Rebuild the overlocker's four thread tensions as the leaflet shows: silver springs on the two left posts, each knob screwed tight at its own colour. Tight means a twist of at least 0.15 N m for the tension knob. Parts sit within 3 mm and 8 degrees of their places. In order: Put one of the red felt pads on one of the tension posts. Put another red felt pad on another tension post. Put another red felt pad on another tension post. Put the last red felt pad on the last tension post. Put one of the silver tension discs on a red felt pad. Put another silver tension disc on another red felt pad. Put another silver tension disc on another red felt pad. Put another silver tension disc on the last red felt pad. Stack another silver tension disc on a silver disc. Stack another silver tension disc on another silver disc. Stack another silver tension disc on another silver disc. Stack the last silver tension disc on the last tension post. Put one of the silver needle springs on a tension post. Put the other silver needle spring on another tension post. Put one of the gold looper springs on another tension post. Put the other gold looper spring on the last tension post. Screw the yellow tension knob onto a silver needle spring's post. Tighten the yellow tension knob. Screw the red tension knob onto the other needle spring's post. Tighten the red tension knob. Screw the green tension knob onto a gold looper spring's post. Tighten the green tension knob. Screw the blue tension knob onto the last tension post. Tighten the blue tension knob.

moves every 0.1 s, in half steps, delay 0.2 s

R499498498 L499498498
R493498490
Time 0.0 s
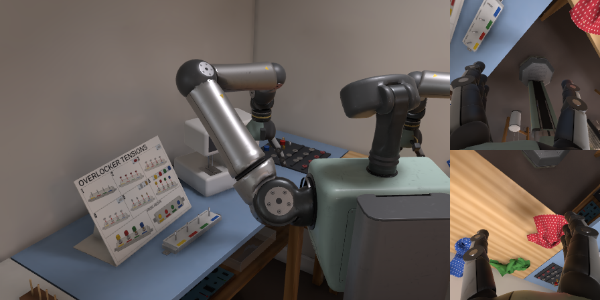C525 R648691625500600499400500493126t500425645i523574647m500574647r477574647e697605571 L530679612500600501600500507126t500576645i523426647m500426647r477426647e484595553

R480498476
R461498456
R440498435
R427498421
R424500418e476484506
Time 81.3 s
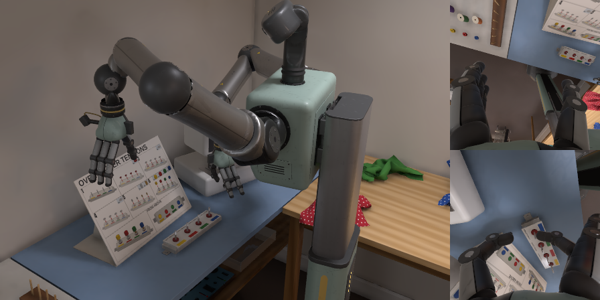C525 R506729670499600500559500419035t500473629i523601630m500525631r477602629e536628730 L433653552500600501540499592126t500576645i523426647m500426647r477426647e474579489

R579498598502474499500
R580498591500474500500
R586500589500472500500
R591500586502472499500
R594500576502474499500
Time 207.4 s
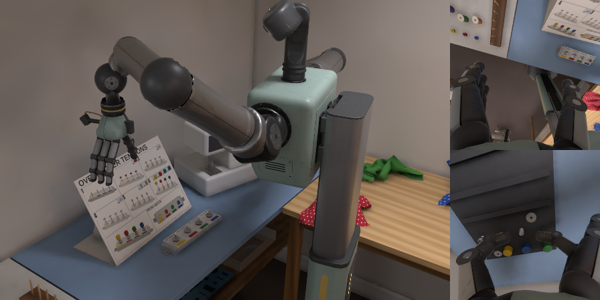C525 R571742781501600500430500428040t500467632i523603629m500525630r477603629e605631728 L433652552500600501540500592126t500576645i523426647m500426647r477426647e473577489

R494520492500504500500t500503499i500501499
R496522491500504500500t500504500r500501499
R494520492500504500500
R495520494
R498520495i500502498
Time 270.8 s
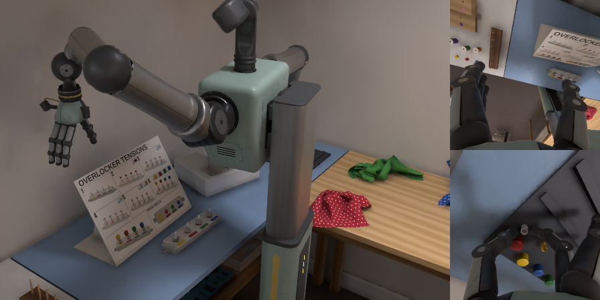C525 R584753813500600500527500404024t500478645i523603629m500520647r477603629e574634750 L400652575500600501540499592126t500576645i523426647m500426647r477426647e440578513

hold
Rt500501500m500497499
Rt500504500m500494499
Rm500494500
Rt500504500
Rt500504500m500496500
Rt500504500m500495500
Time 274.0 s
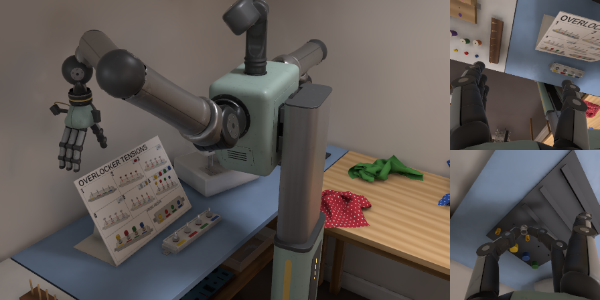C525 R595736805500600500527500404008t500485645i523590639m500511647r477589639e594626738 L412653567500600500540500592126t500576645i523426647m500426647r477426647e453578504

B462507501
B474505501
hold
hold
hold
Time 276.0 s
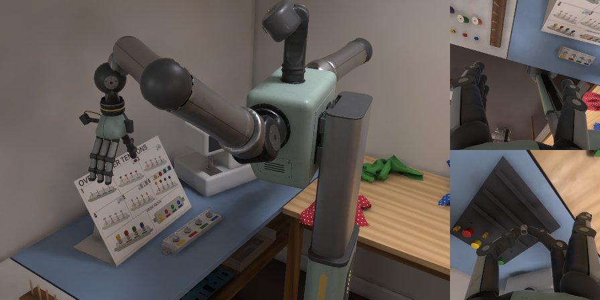C525 R598731770500600501527501404008t500485645i523590639m500511647r477589639e625618714 L433652553500600501540499592126t500576645i523426647m500426647r477426647e473578491

R426492404t500505498m500495498e507500492
R423492403e502506499
R421492402
R422494406
R422496406
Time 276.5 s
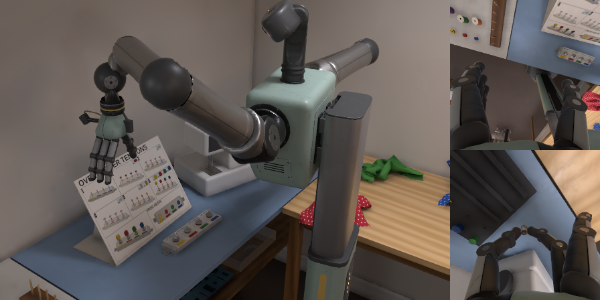C525 R577730745500600501527501404008t500485645i523590639m500511647r477589639e629618711 L433652553500600501540500592126t500576645i523426647m500426647r477426647e473578491

R421498406
R417500408498502501500
R412500417
R407500421498500501500
R406498422
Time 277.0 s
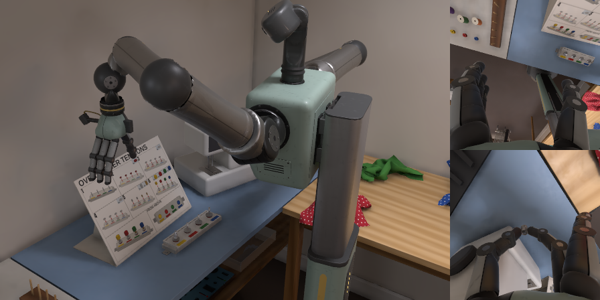C525 R555729719500600501527501404008t500485645i523590639m500511647r477589639e619622720 L432652553500600501540500592126t500576645i523426647m500426647r477426647e473578491

R404498423
R407498421e357550543
R411498415e347544530
R415498409e331526515
R424500405e329504500
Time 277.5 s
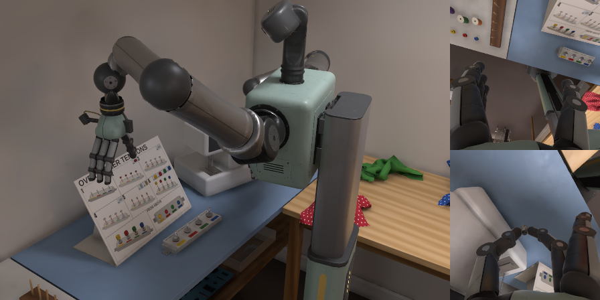C525 R526729696500600500527500404008t500485645i523590639m500511647r477589639e578638736 L432652553500600501540500592126t500576645i523426647m500426647r477426647e473578491

R426496404e323476483
R428498399e319454463
R430500398e324442441 Le497498503
R431500400e344450426 Le499500503
R432502401e368480417
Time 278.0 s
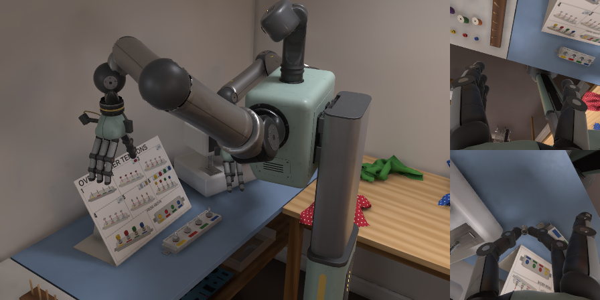C525 R507729672500600500527501404008t500485645i523590639m500511647r477589639e540634732 L432652553500600501540500592126t500576645i523426647m500426647r477426647e473578491

R433506401497500499500e389504414
R433508399e404514414
R432508403e419514412
R438510412e434512418
R447510421
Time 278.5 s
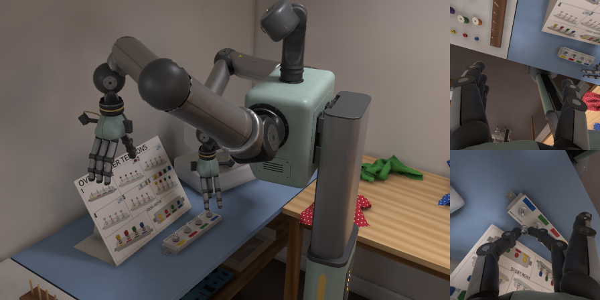C525 R487731645501600500526500404008t500485645i523590639m500511647r477589639e504629709 L432652552500600501540499592126t500576645i523426647m500426647r477426647e473578490

R458514436
R469520455
R485522476
R498520495
R501512502
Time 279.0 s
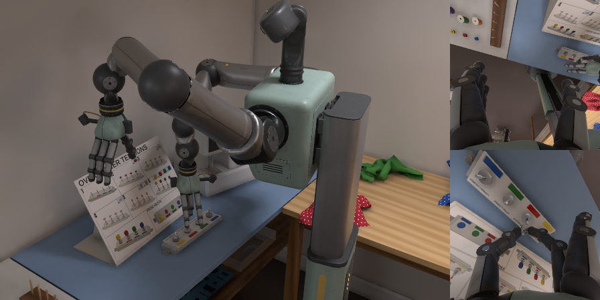C525 R473735625501600500526500404008t500485645i523590639m500511647r477589639e490633690 L432653552500600501540499592126t500576645i523426647m500426647r477426647e473578491

hold
hold
hold
hold
hold
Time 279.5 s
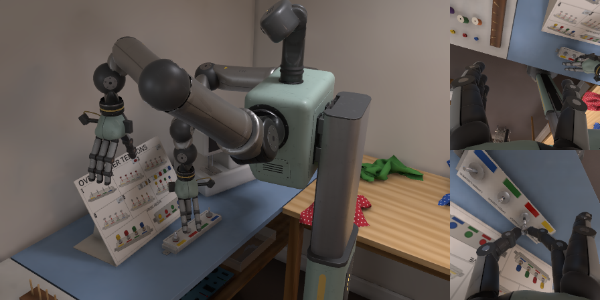C525 R472738624500600500526500404008t500485645i523590639m500511647r477589639e490636688 L432653553500600501540499592126t500576645i523426647m500426647r477426647e473578491

R505498502
R506498504
hold
hold
hold
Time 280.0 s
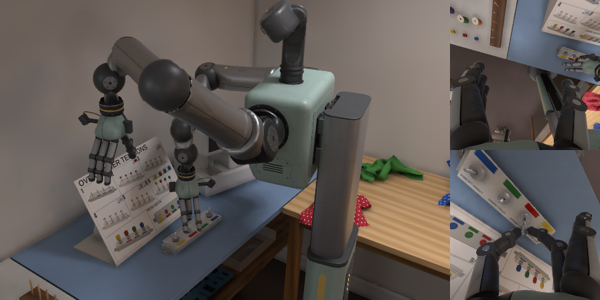C525 R473738625500600500526500404008t500485645i523590639m500511647r477589639e490636689 L432652552500600501540499592126t500576645i523426647m500426647r477426647e473578491

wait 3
R502502499
R502504499
R502506499
R503508501
R503508501
R503504501
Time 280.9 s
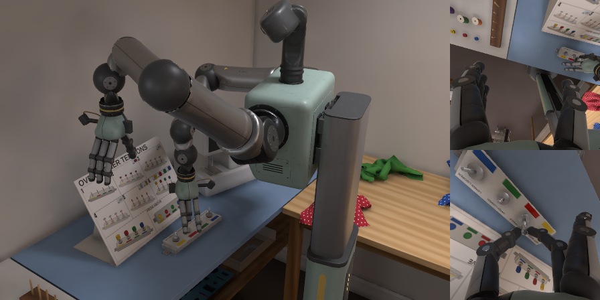C525 R473739624500600500526500404008t500485645i523590639m500511647r477589639e490637688 L432653552500600501540499592126t500576645i523426647m500426647r477426647e473578491

R503504501
R503504501
R503506501
R503508501
R503508501
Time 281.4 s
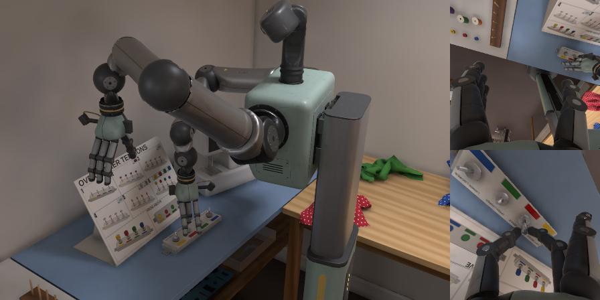C525 R473741624500600500526500404008t500485645i523590639m500511647r477589639e490638688 L432653552500600501540499592126t500576645i523426647m500426647r477426647e473578491

R503508501
R503510501
R503510501
R503508501
R503508501
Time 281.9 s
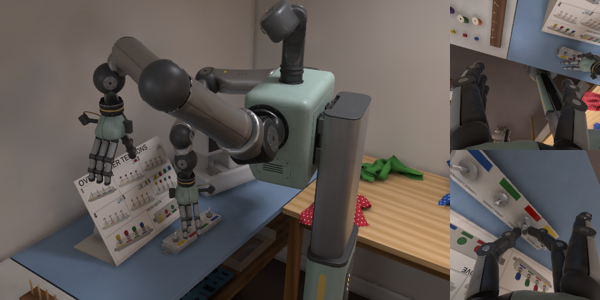C525 R473744624500600500526500404008t500485645i523590639m500511647r477589639e490639688 L432653552500600501540499592126t500576645i523426647m500426647r477426647e473578491

R503510501
R502510499
R502506499
R503504501
hold
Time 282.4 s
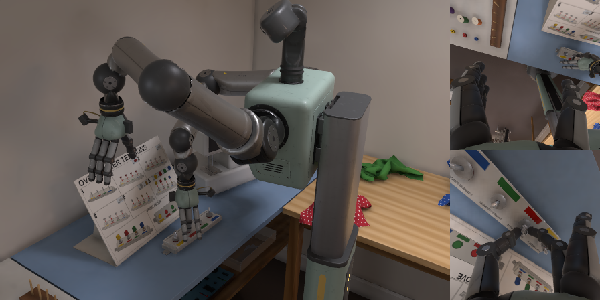C525 R473747624500600500526500404008t500485645i523590639m500511647r477589639e490641687 L432653552500600501540499592126t500576645i523426647m500426647r477426647e473578491

hold
hold
Rt500502499i500502498m500497499
Rt500499500i500501500m500499500
Rm500501500
Rt500499500
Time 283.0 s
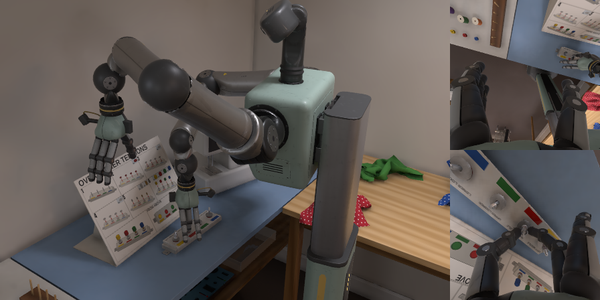C525 R473747624500600500526500404009t500485645i523589640m500512647r477589639e490642687 L432653552500600501540499592126t500576645i523426647m500426647r477426647e473578491

Rt500499500i500501500m500501500
Rt500498500i500499501m500501500
Rt500495500i500500501m500505500r500501499
Rt500494500i500506496m500507500r500507495
Rt500496500i500510493r500510493
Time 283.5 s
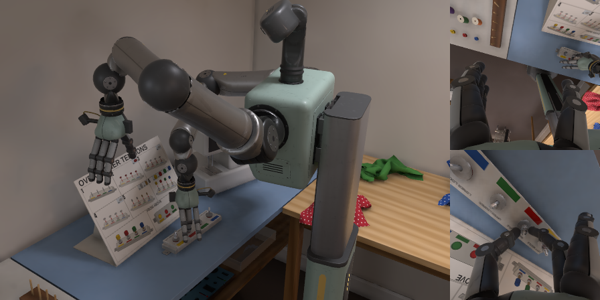C525 R473747624500600500526500404013t500483645i523590639m500513647r477589639e490642687 L432653552500600501540499592126t500576645i523426647m500426647r477426647e473578491

Ri500508494r500510493
Ri500508494r500507495
Ri500505495r500504496
Rr500502498
R503498501i500503497
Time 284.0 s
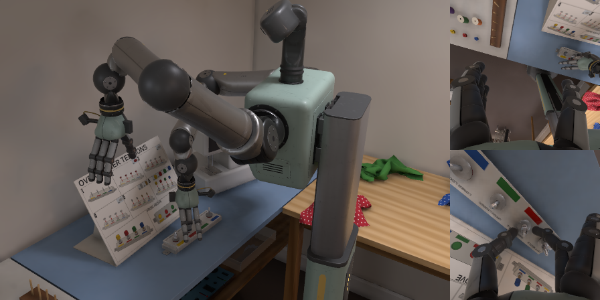C525 R473747624500600500526500404024t500478645i523600632m500520647r477601631e490642687 L432653552500600501540499592126t500576645i523426647m500426647r477426647e473578491

R503488501i500502498r500502499
R503468501
R510448513
R526430532i500502498e515446537
R543436557e532448562 Le496500502
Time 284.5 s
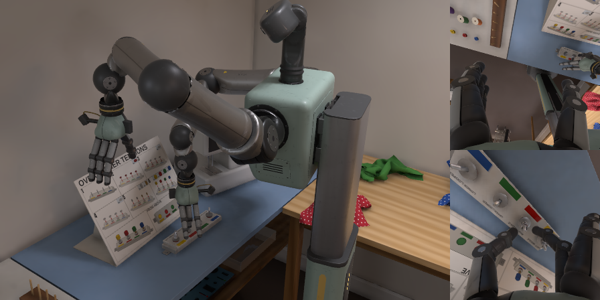C525 R473741625500600500526500404024t500478645i523597634m500520647r477603629e491638689 L432653552500600501540499592126t500576645i523426647m500426647r477426647e473578491

R561458582
R571478600
R576488606
R573488603
R575492602e606482584
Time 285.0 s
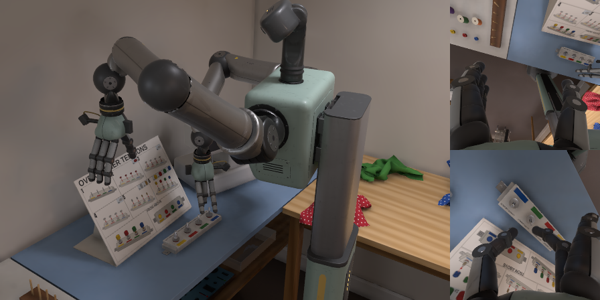C525 R487731645500600499526500404024t500478645i523596635m500520647r477603629e502630707 L432653553500600501540499592126t500576645i523426647m500426647r477426647e473578490

R571494600i500504497
R572496601
R574498601i500504496
R574500601i500504496
R577500599i500504496
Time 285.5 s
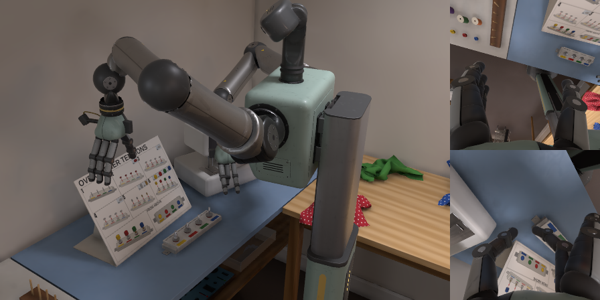C525 R506729673500600499527499404024t500478645i523598633m500520647r477603629e534627730 L432653552500600501540499592126t500576645i523426647m500426647r477426647e473578490

R583500596i500502498
R587498590503500501500
R594498583
R599500574
R599500569
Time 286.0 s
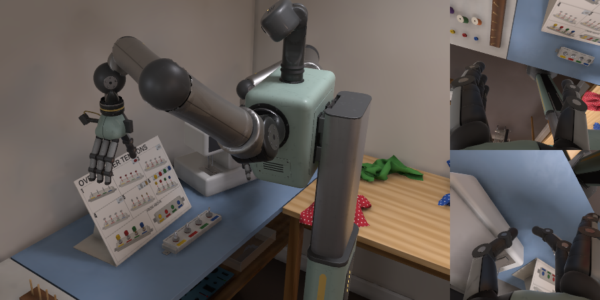C525 R528729699499600499527499404024t500478645i523596635m500520647r477603629e581630736 L432652553500600501540499592126t500576645i523426647m500426647r477426647e473578490

R600500571e624492435
R599500578e601468437
R590498587e570462446
R574496596502500499500e546468462
R559498607e520486480
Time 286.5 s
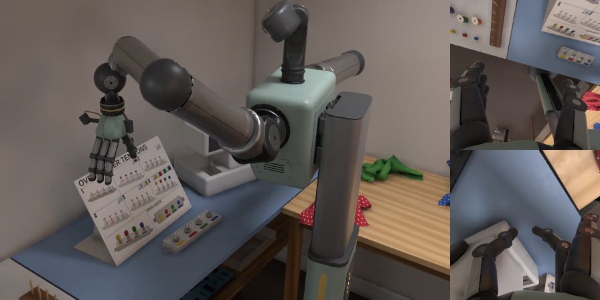C525 R557729722500600499527499404024t500478645i523596635m500520647r477603629e624629717 L433652553500600501540499592126t500576645i523426647m500426647r477426647e473578491

R543502615e504496498
R531504618e482506515
R523504619
R523510619
R521512620
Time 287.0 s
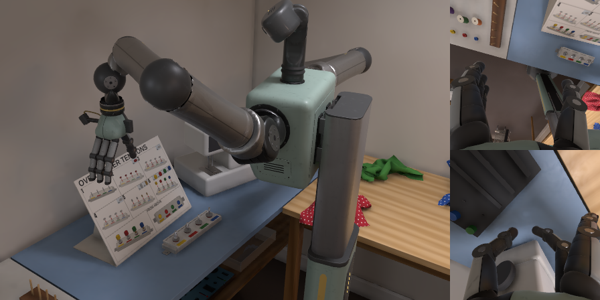C525 R568730754500600499527499404024t500478645i523596635m500520647r477603629e623627717 L433652553500600501540499592126t500576645i523426647m500426647r477426647e473578491

R519516616
R518516619
R518518613
R517518600
R514524586
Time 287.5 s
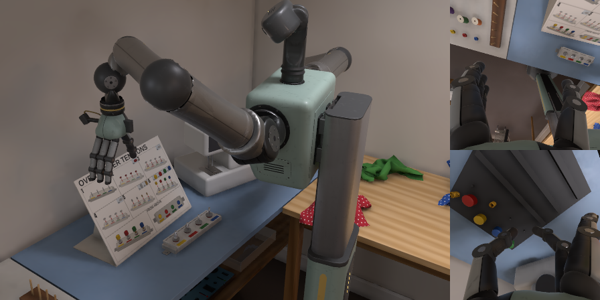C525 R573734784499600499527499404024t500478645i523596635m500520647r477603629e610630726 L433652553500600501540499592126t500576645i523426647m500426647r477426647e473578491

R512538565e408534528
R507548541
R504538518
R505528502
R504512498
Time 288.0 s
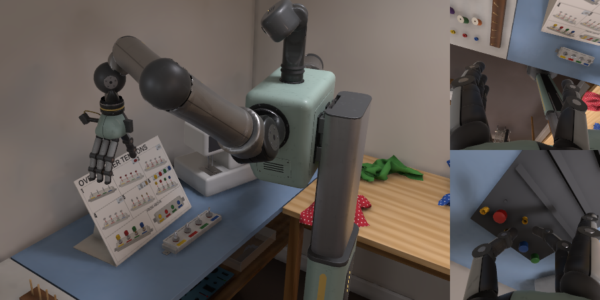C525 R576745802500600499527499404024t500478645i523596635m500520647r477603629e584640735 L432652553500600501540500592126t500576645i523426647m500426647r477426647e473578491

hold
hold
hold
hold
hold
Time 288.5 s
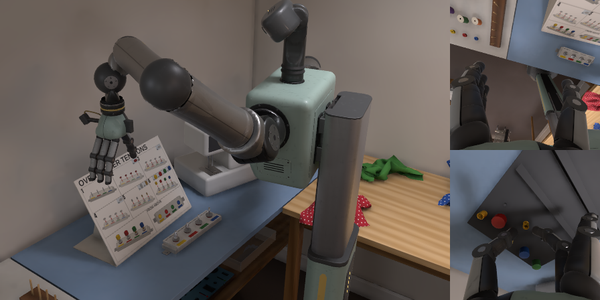C525 R576747803500600500526500404024t500478645i523596635m500520647r477603629e583641735 L433652553500600501540499592126t500576645i523426647m500426647r477426647e473578490

R500496496
R499496494
hold
hold
hold
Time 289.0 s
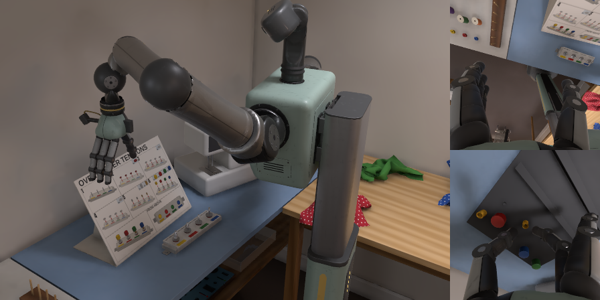C525 R576747802500600500526500404024t500478645i523596635m500520647r477603629e584641735 L433652553500600501540500592126t500576645i523426647m500426647r477426647e473578491

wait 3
R500506496
R499516494500498500500
R499520494
R500520496
R498516496
R501510497
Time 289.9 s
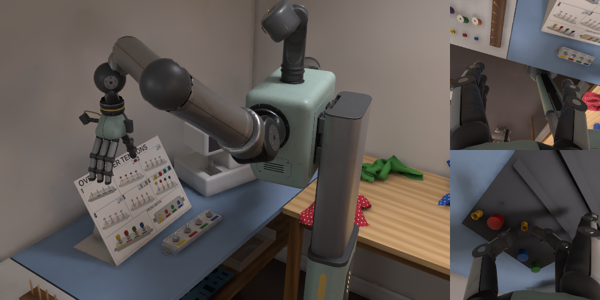C525 R575750802500600499527500404024t500478645i523596635m500520647r477603629e583642735 L432652553500600501540499592126t500576645i523426647m500426647r477426647e473578491

hold
R501498497
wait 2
Rt500502500i500507494m500497499
Rt500505500m500494499
Rm500494500
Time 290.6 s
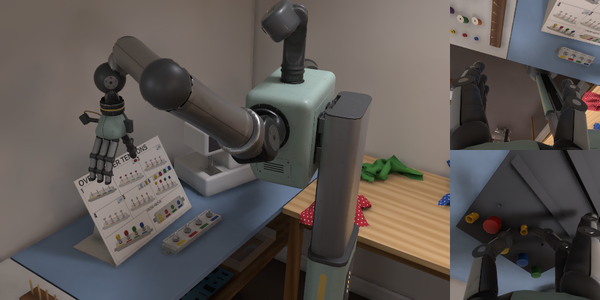C525 R575753802500600500527500404024t500478645i523596635m500520647r477603629e582644735 L433652553500600501540499592126t500576645i523426647m500426647r477426647e473578491

Rt500505500
Rt500505500m500496500
Rt500505500m500495500
Rt500505500m500495500
Rt500501500m500497499
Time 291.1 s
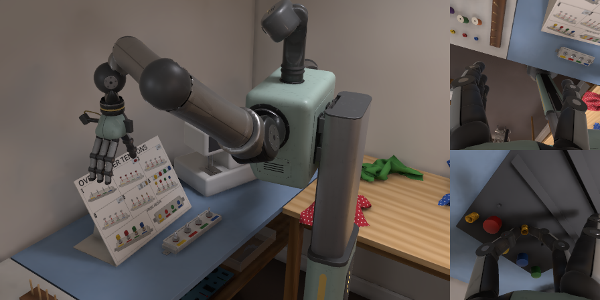C525 R575753802500600500527500404011t500485645i523601631m500513647r477603629e582644735 L432652553500600501540499592126t500576645i523426647m500426647r477426647e473578491

Rt500503498i500499501m500494497r500497502
Ri500497503r500495504
Rt500505498i500496503m500492497r500494505
R501494497i500496503m500493498r500494505
R501486497i500496503r500494505
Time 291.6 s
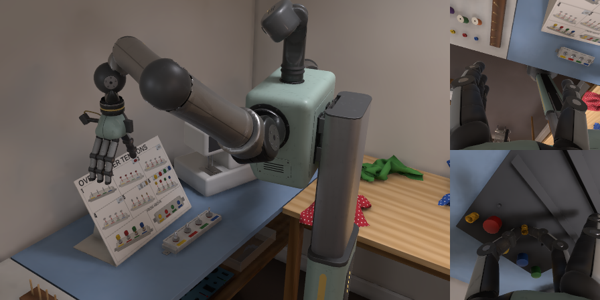C525 R575753802500600500527500404008t500486645i523599632m500512646r477599632e582644735 L432652553500600501540499592126t500576645i523426647m500426647r477426647e473578491

R501472497i500495504r500494504
R501456493
R499432478
R496416458i500499500r500498502
R492434429
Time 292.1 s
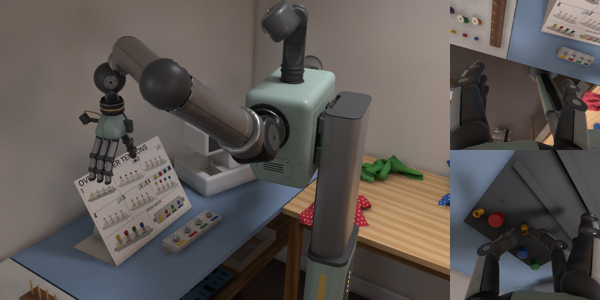C525 R575746801500600500527500404008t500486645i523593637m500512647r477591638e585640735 L432652553500600501540500592126t500576645i523426647m500426647r477426647e473578491

R488462409
R485474395i500497502r500502498
R481478386r500504497
R480480377e567490459
R481480375r500499500
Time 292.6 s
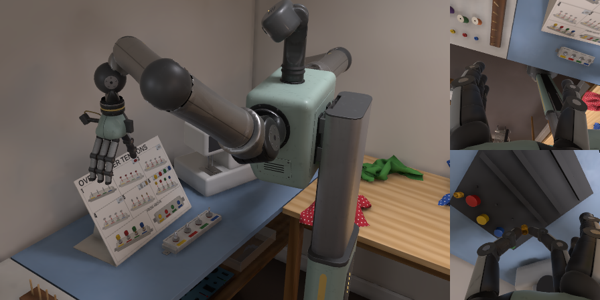C525 R572732776500600501527500404008t500486645i523590639m500512647r477591638e614628724 L433652553500600501540500592126t500576645i523426647m500426647r477426647e473578491

R482482377
R483490374
R476494375r500498501e531496475
R472498379e516502486
R457500385e494508505
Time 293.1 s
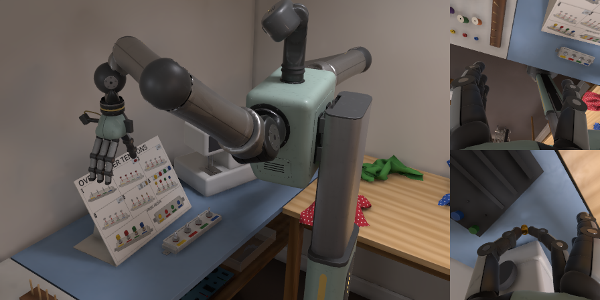C525 R567729745500600501527501404008t500486645i523589640m500512647r477590638e625626716 L433652553500600501540500592126t500576645i523426647m500426647r477426647e473578491

R443500392
R425498402
R414498411
R406500422
R404500427
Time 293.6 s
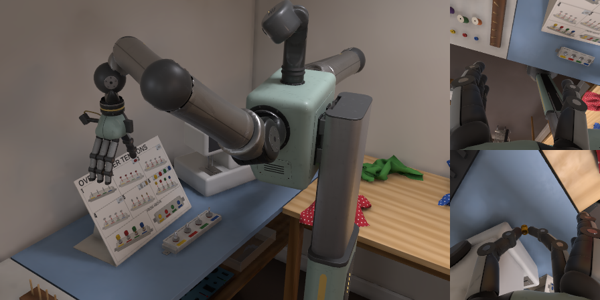C525 R551729716500600500527500404008t500486645i523589640m500512647r477589639e620628719 L433652553500600501540499592126t500576645i523426647m500426647r477426647e473578491

R403498425e354524557
R406498422e349520544
R409498416e340514530
R416500406498502501500e332506512
R423496403e327480495
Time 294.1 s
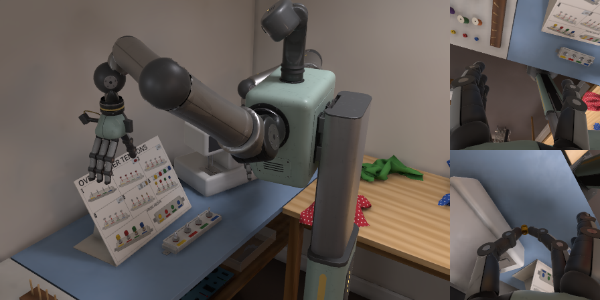C525 R525729695500600500527500404008t500486645i523589640m500512647r477589639e584634735 L432652553500600501540500592126t500576645i523426647m500426647r477426647e473578491

R429496400e322462475
R431498400e326462454
R432500397e337478435
R433502399
R433506399e374496414
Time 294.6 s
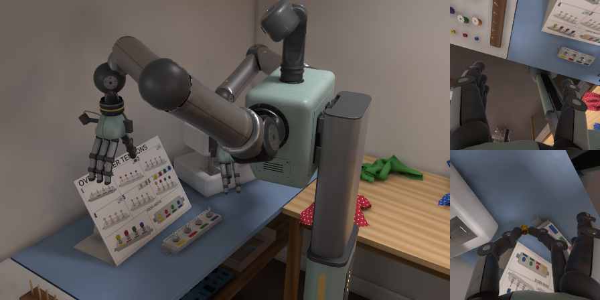C525 R504729669500600500527500404008t500486645i523589640m500512647r477589639e536629731 L432652553500600501540500592126t500576645i523426647m500426647r477426647e473578491

R437510403e386490409
R441514413e412498417
R452520427
R465524448
R479522468
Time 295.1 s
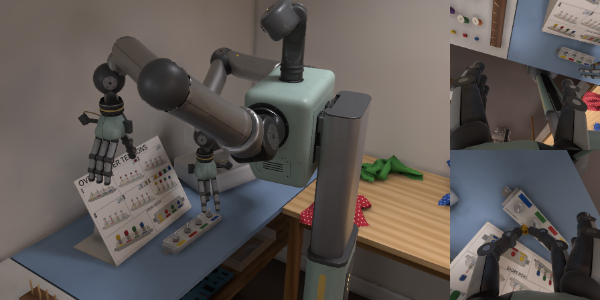C525 R486732643500600500526500404008t500486645i523589640m500512647r477589639e503627708 L432653552500600501540499592126t500576645i523426647m500426647r477426647e473577490

R494524487
R500516500
hold
hold
hold
